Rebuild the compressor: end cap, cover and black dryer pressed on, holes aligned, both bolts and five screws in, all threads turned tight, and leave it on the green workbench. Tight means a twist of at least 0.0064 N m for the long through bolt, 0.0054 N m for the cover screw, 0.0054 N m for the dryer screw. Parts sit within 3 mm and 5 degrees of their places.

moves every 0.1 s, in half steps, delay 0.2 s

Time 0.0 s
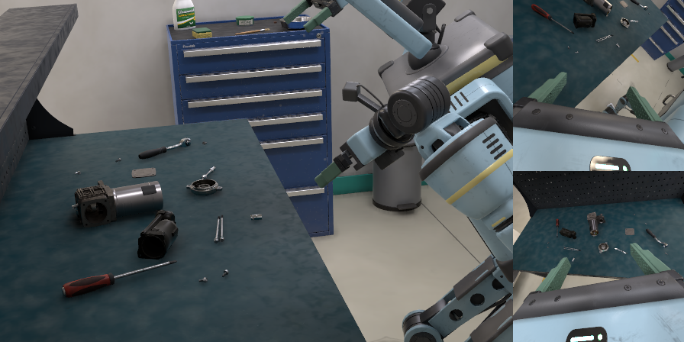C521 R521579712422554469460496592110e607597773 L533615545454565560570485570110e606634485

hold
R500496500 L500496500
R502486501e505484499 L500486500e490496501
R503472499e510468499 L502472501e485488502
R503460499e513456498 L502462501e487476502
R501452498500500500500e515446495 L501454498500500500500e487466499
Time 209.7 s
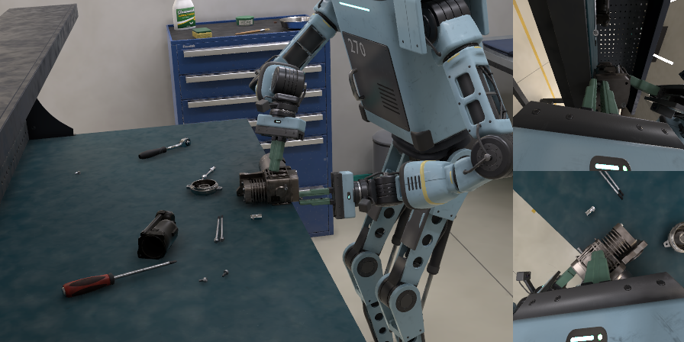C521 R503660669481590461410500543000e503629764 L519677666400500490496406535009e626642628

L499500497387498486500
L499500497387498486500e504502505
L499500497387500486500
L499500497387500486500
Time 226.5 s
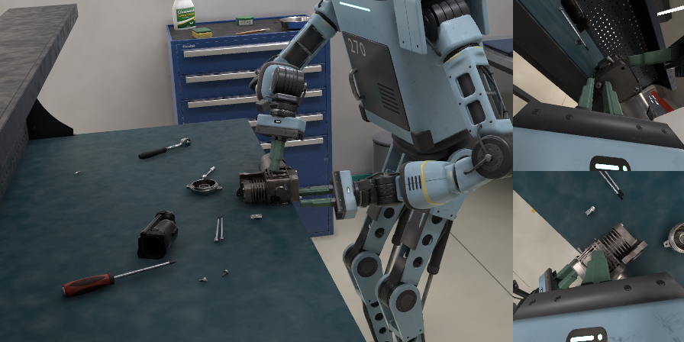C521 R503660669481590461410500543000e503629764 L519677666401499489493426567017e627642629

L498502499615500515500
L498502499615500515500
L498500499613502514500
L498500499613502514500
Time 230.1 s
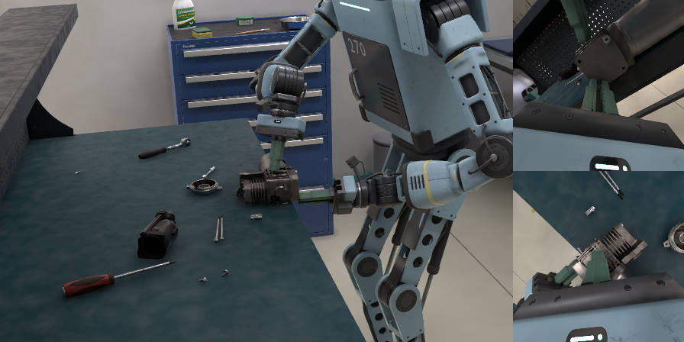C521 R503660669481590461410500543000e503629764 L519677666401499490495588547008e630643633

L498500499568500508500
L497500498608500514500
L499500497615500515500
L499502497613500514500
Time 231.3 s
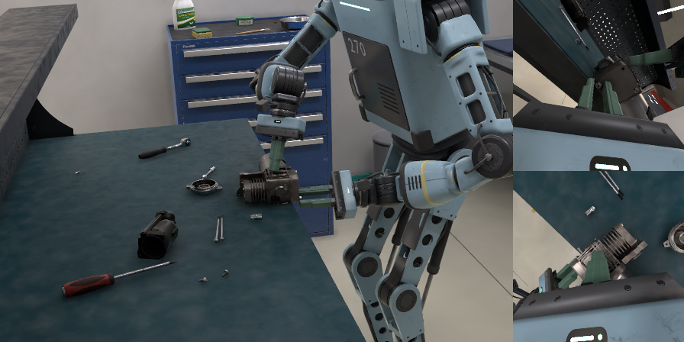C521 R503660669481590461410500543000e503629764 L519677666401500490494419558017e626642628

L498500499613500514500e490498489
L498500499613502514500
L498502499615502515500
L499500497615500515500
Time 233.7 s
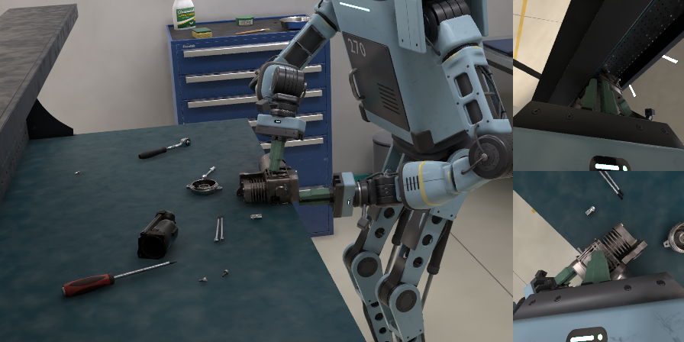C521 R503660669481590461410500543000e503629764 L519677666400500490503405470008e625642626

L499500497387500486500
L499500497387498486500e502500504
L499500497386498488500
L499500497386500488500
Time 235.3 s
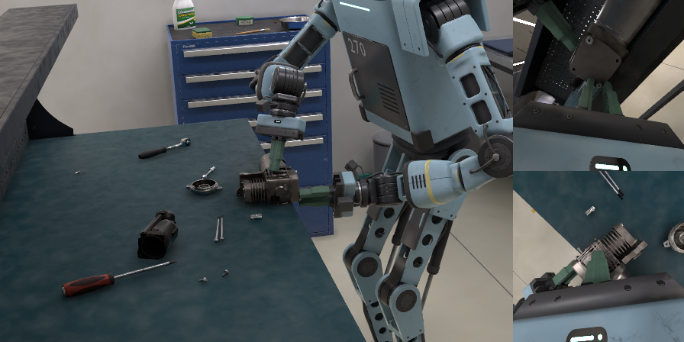C521 R503660669481590461410500543000e503629764 L519677666401500490495590544017e631643633

L498502499616502513500
L498500499616500513500
L497500501615500515500e488498488
L500502500613500514500
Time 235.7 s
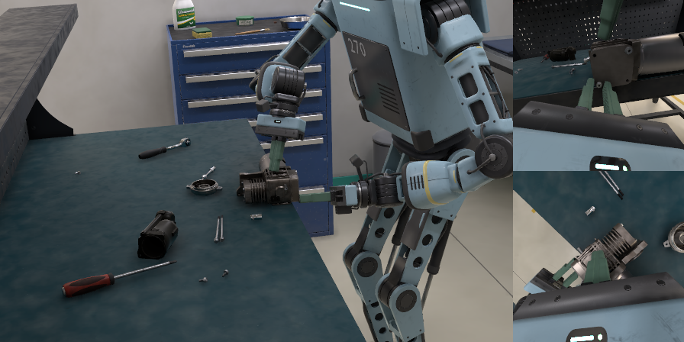C521 R503660669481590461410500543000e503629764 L519677666400500490490514599017e628643630

L499502497613500514500
L498500499615502515500
L498500499615502515500
L498500499614500512500
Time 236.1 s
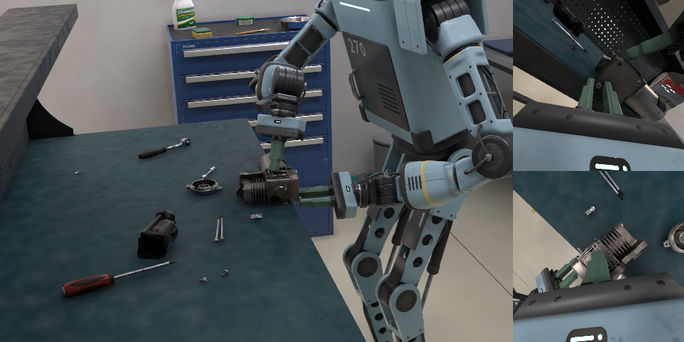C521 R503660669481590461410500543000e503629764 L519677666400499490493433574017e626642628

L498502499614500512500
L498502499613500514500e489498491
L498502499613500514500
L498500499615500515500
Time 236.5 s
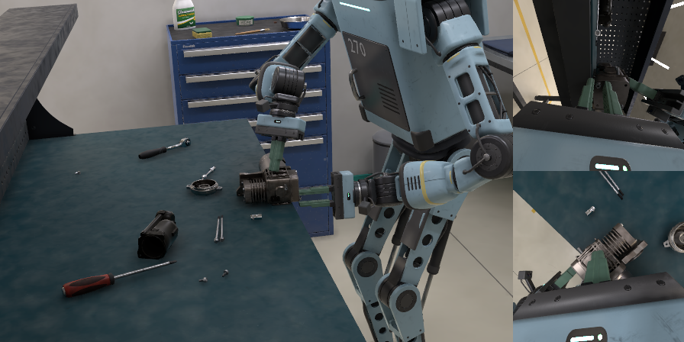C521 R503660669481590461410500543000e503629764 L519677666401499490501400497017e625642627

L498500499615500515500
L498500499613502514500
L498500499613502514500
L498500499615502515500
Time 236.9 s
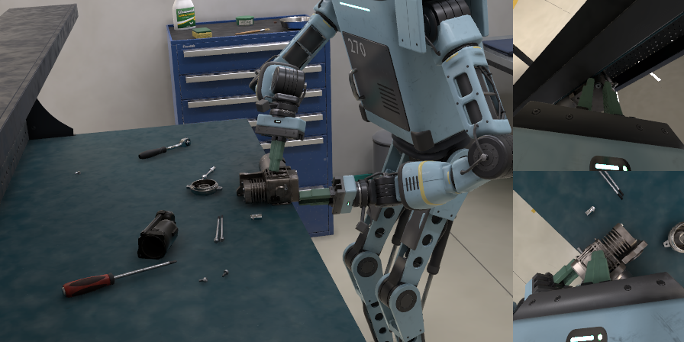C521 R503660669481590461410500543000e503629764 L519677666401499490508438422017e624641626

L498502499616500513500e492498493
L498502499607500512500
L498500499565500508500
L498500499521500503500
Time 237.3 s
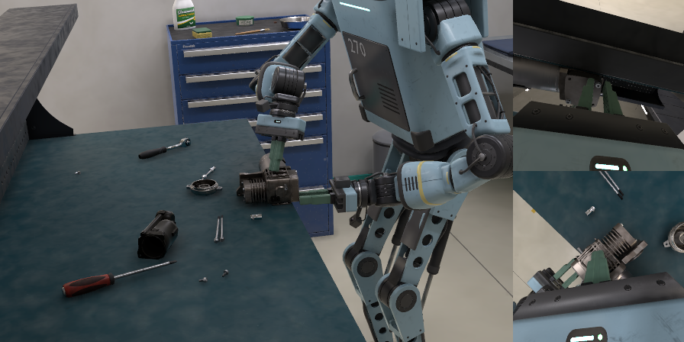C521 R503660669481590461410500543000e503629764 L519677666401500490510510401017e623641625

hold
L498502499500502500500
hold
hold
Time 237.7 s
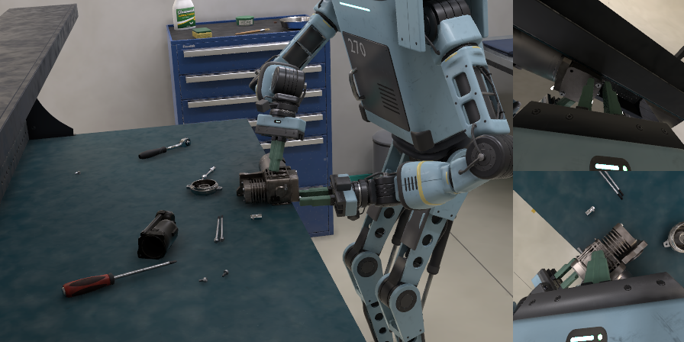C521 R503660669481590461410499543000e503629764 L519677666401499490510528405017e623641625

hold
hold
L500502500455498494482
L500502500409496488500
L500502500393498485500
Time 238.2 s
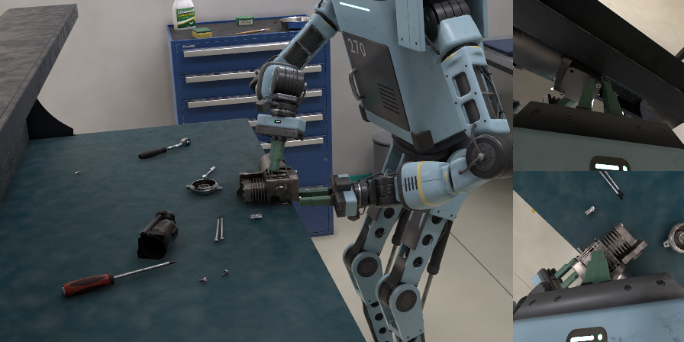C521 R503660669481590461410499543000e503629764 L519677666400499490509524403017e623641625

L500502500388500484500e502500501
L500502500386500483500
L500502500386500483500
L501502498387500486500
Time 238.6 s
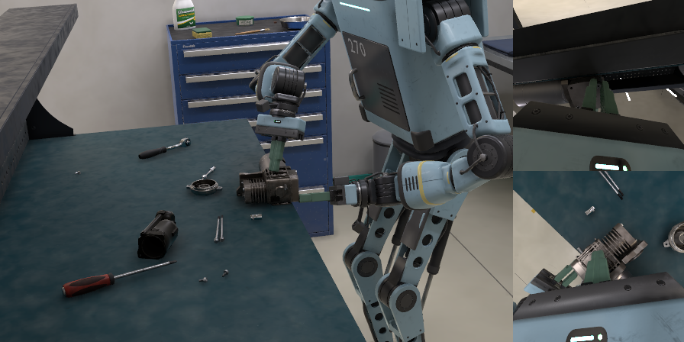C521 R503660669481590461410499543000e503629764 L519677666401500490509444418008e624641626

L501502498387500486500
L501502498385498485500e502502504
L501502498385498485500
L501502498386500483500
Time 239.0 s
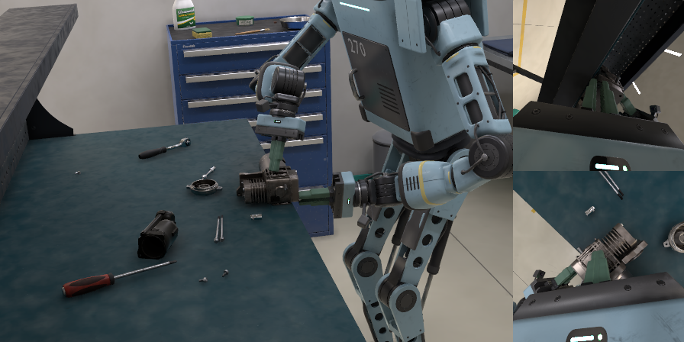C521 R503660669481590461410500543000e503629764 L519677666401500490503402478008e625642627

L501502498386500483500
L501502498387500486500
L501502498387500486500
L503502499385498485500
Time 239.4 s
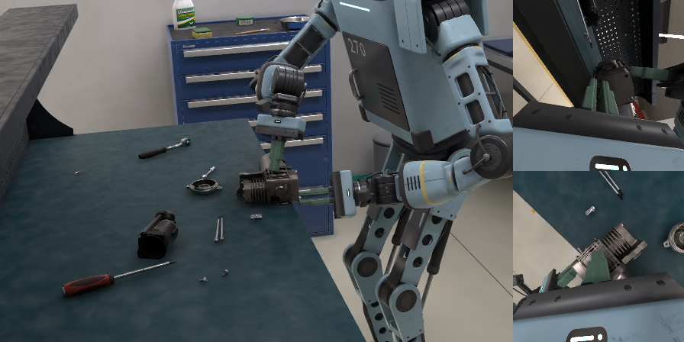C521 R503660669481590461410500543000e503629764 L519677666401500490493421561008e626642628

L503502499385498485500e504500505
L501502498386500483500
L501502498386500483500
L503502499387500486500
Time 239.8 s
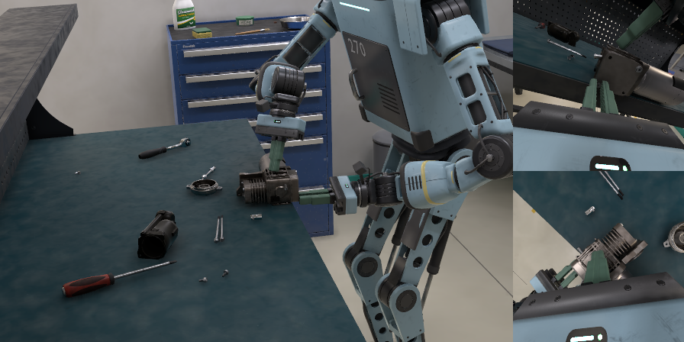C521 R503660669481590461410500543000e503628764 L519677666401500489489507599008e627642630

L503502499388500484500
L503502499386500483500
L501502498396500487510
L501502498473500495509
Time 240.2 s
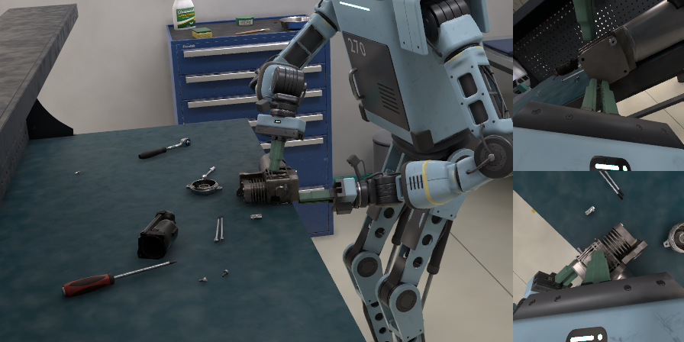C521 R503660669481590461410500543000e503628764 L519677666401500490493574567009e629643631

L500502500563500507500
L498500499606500514500e488498486
L498500499613500514500
L498500499613500514500
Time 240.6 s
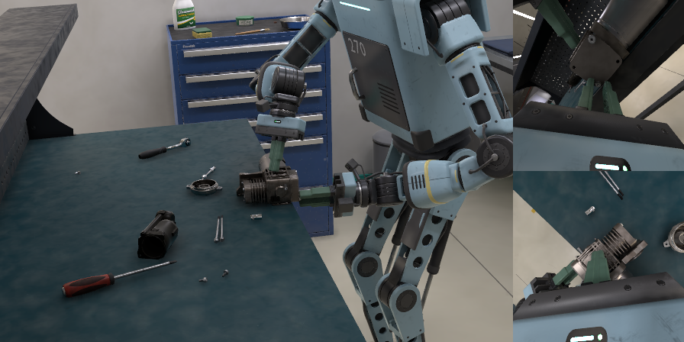C521 R503660669481590461410499543000e503628764 L519677666401500490495586551017e630643632

L498502499615500515500
L499502497615498515500
L499500497613498514500
L498500499612500516500e490496489
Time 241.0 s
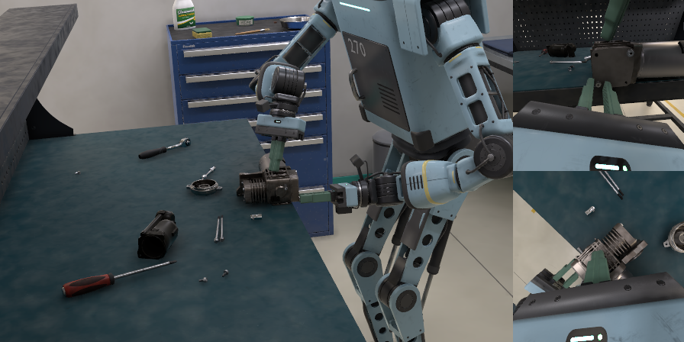C521 R503660669481590461410499543000e503629764 L519677666401500490490516598017e628643630

L498502499614500517500
L498502499615500515500
L498500499615500515500
L498500499615500515500
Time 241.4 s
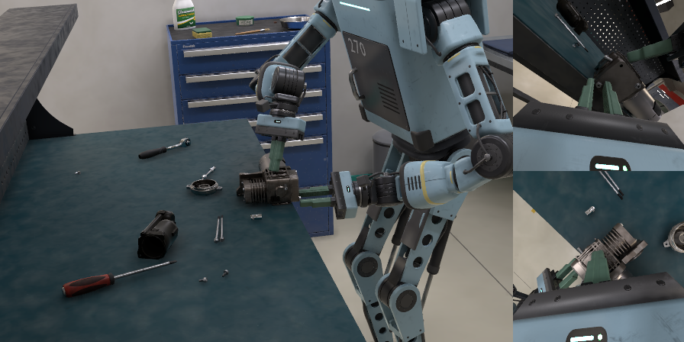C521 R503660669481590461410500543000e503629764 L519677666401500489493427568017e626642628

L498502499615500515500
L498502499613500514500e492498490
L500502500613500514500
L499500497615500515500
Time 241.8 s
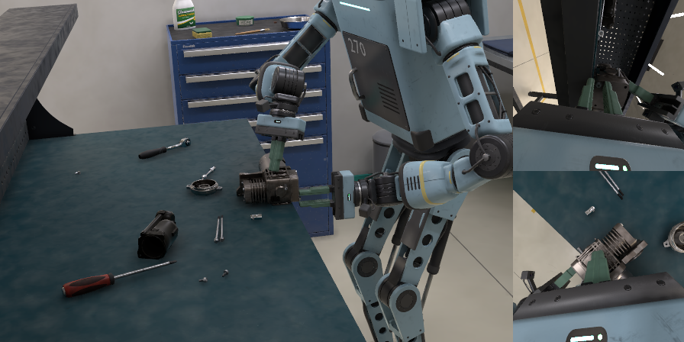C521 R503660669481590461410500543000e503629764 L519677666401500489501401487017e625642627

L498500499614500517500
L498502499612500516500
L500502500613500514500
L499500497615500515500e493496491
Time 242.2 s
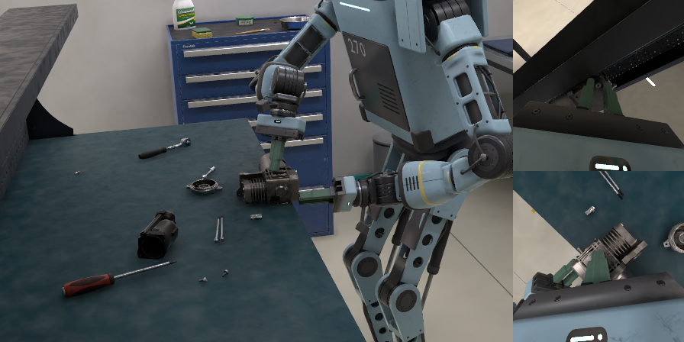C521 R503660669481590461410499543000e503629764 L519677666401500489509446417017e624642626

L498500499610500515500
L498502499571500510500
hold
L498502499504500500500
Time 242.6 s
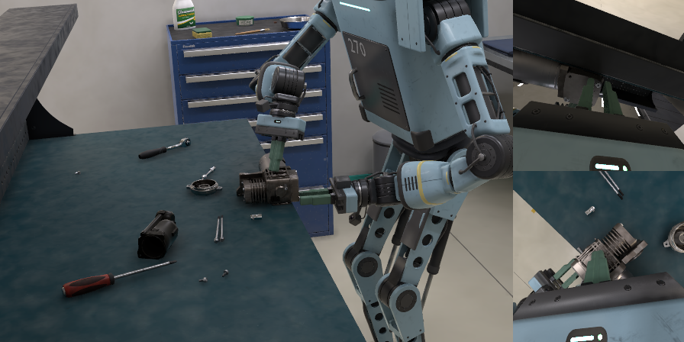C521 R503660669481590461410500543000e503629764 L519677666401500489511524403017e623641625

hold
hold
L499500497450502494482
L499500497402502488500
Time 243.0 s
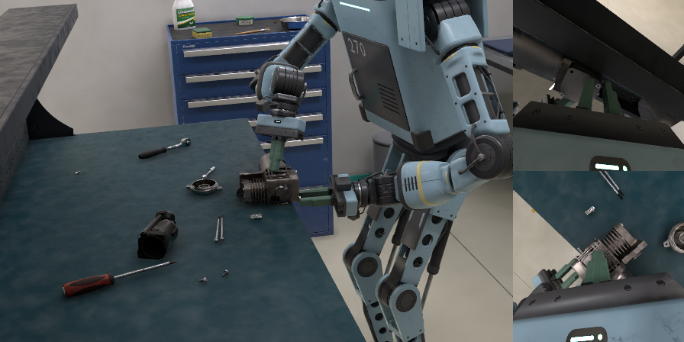C521 R503660669481590461410500543000e503629764 L519677666401500489511529405017e623641626

L498500499387502486500
L498500499385500485500
L498500499385498485500e502500501
L498500499387500486500
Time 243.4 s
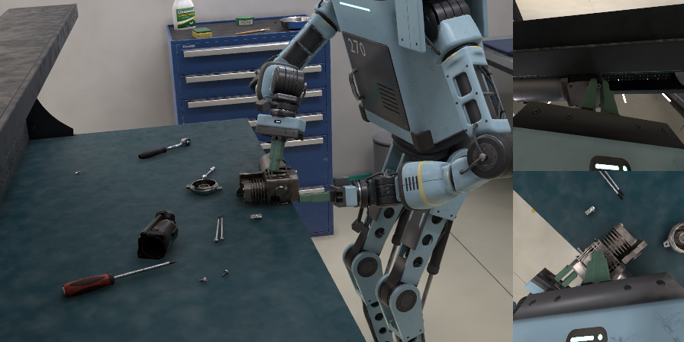C521 R503660669481590461410499543000e503629764 L519677666400500490509451413008e624641626

L498500499387500486500
L498500499387500486500
L498500499387500486500
L499500497387500486500
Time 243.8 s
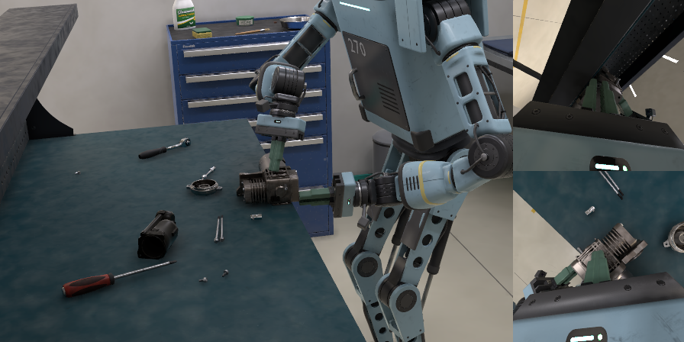C521 R503660669481590461410499543000e503629764 L519677666400500490502402481008e625641627

L501500498384500487500
L501502498384500487500
L501502498387500486500e501502503
L501502498387500486500
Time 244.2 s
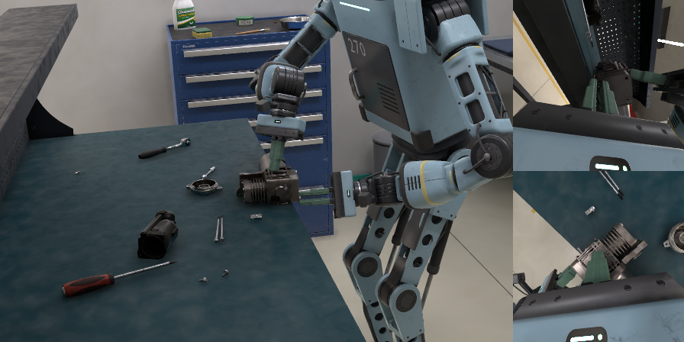C521 R503660669481590461410500543000e503629764 L519677666400500490494423563008e626642628

L501502498387500486500
L501502498387500486500
L501502498385500485500
L501502498385500485500
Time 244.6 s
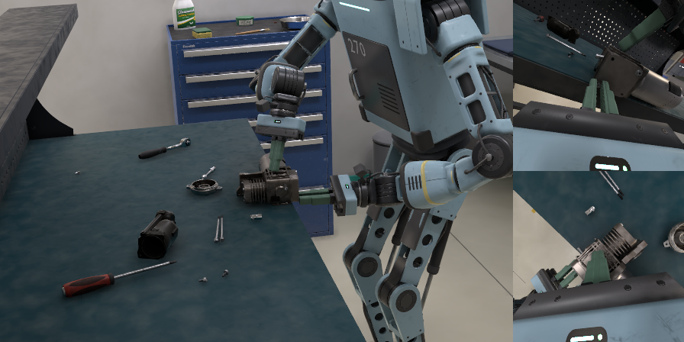C521 R503660669481590461410500543000e503629764 L519677666400500490490498600008e627642629

L501502498387500486500
L501502498393500488500e504500505
L501502498432500492500
hold
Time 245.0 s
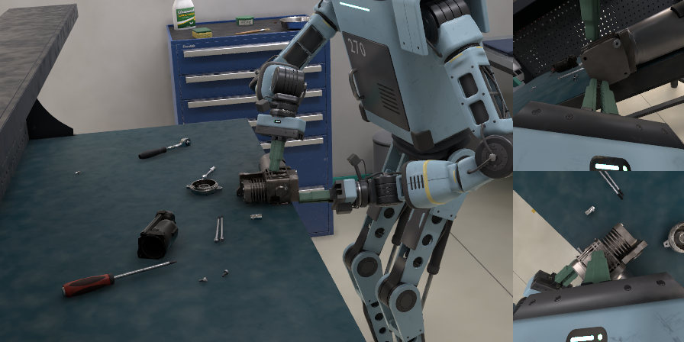C521 R503660669481590461410500543000e503629764 L519677666400500490493574567008e629643631

hold
hold
L501502498455498494500
L500502496414498488500
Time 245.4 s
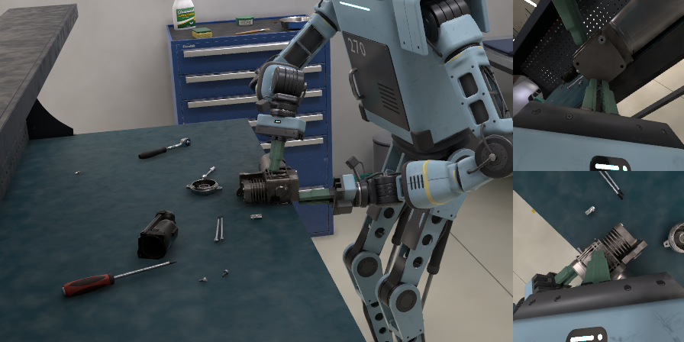C521 R503660669481590461410500543000e503628764 L519677666400500490494581559008e629643631

L500502496438500491500
L502502497479500497500
hold
L502502497500498500500
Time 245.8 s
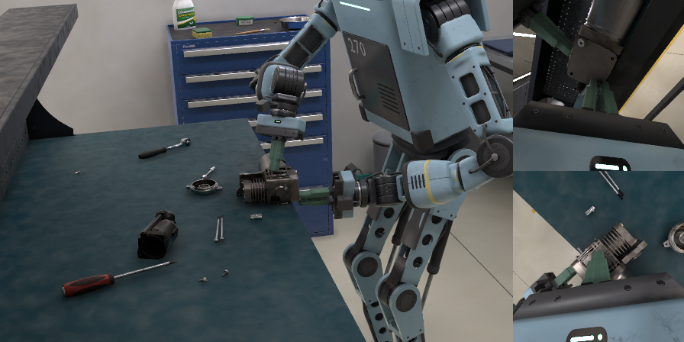C521 R503660669481590461410500543000e503629764 L519677666400500490498598520008e630643633

hold
hold
L498500499500500500500
hold
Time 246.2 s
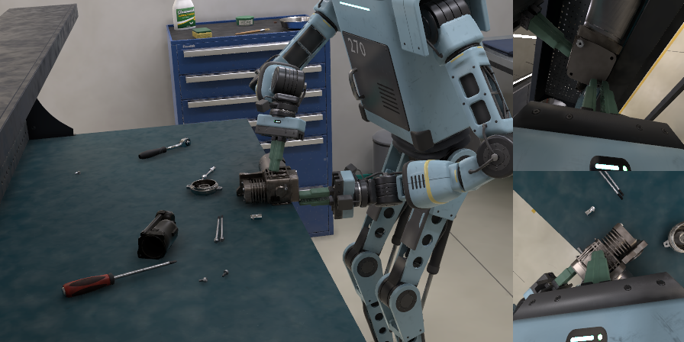C521 R503660669481590461410500543000e503629764 L519677666401500490498598519008e630643633

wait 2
L499502497550500506510
L500504496599500513509
L502504497613500514500
L500502500613500514500
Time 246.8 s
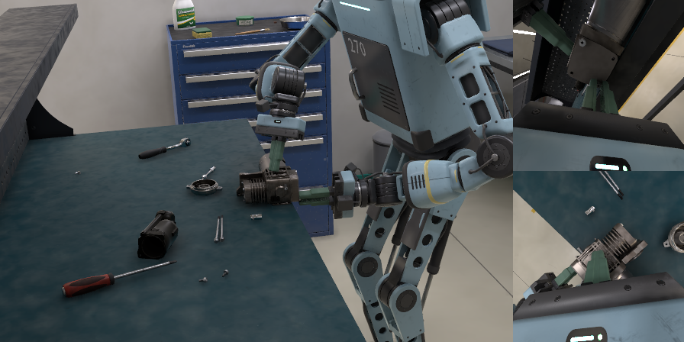C521 R503660669481590461410500543000e503628764 L519677666401500490496594534014e630643633

L498500499615500515500
L498502499615500515500
L498502499615500515500e488498488
L498500499615500515500
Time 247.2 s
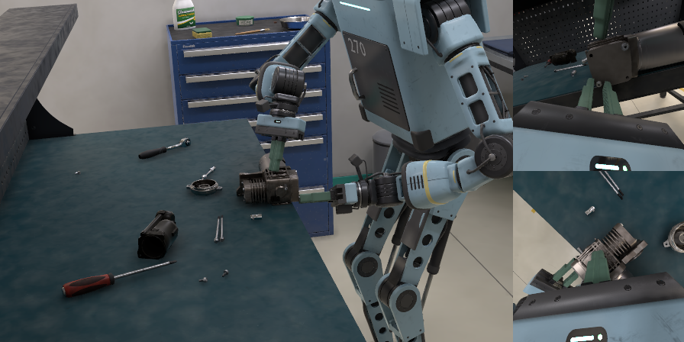C521 R503660669481590461410500543000e503628764 L519677666401500490490524597017e628643630

L498500499613500514500
L498502499613500514500
L498502499615500515500
L498502499615500515500
